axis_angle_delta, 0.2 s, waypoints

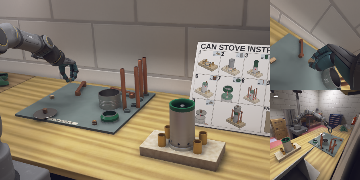R 663 184 113, 15 8 -99, 96 -26 13, 7, tips 12 29 104, 18 50 105, 3 47 105. Base. Camera -420 -670 573, 83 43 -36, 44 -90 -5

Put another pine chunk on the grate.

position: -2.4 -6.6 3.0; rotation: -0.56 0.26 -0.79 1.9; gripper: 0.0; thumb: 0.2 0.9 -0.3; index: 0.0 -0.7 -0.2; middle: 0.0 -0.1 -0.1
